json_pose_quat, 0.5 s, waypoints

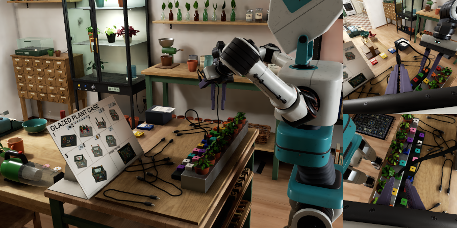R 428 -105 199, -12 45 -89, 98 17 -5, 33. L 452 22 333, 65 -51 -56, -58 -81 6, 4. Base. Camera -57 1386 721, 41 -85 -33, -90 -43 -3
{"right": {"position": [0.428, -0.105, 0.199], "rotation": [0.197, -0.631, -0.738, -0.136], "gripper": 0.033}, "left": {"position": [0.452, 0.022, 0.333], "rotation": [0.169, 0.846, -0.256, 0.436], "gripper": 0.004}, "base": [0.000, 0.000, 0.000]}

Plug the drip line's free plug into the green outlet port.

{"right": {"position": [0.490, -0.088, 0.269], "rotation": [0.234, -0.735, -0.636, -0.024]}, "left": {"position": [0.488, -0.015, 0.265], "rotation": [0.164, 0.844, -0.098, 0.502], "gripper": 0.000}}
